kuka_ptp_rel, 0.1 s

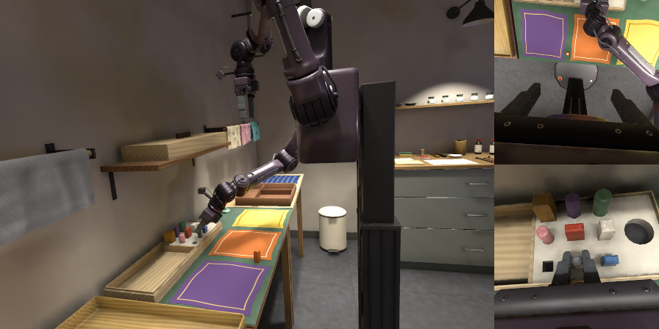R joints 32 22 -67 85 -1 -62 -111, 568 -30 71, 64 1 -76, 1 -100 0, 16. L joints 165 19 -111 117 -56 64 -165, 307 21 527, 0 0 -100, 0 -100 0, 110. Torso joints 802. Base. Camera 39 978 519, 28 -95 -17, -96 -27 -7

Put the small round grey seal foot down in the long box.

R: PTP_REL {A1 0.03, A2 -0.07, A3 -0.40, A4 -0.46, A5 0.32, A6 0.39, A7 0.08}
R: GRIP(0.0)
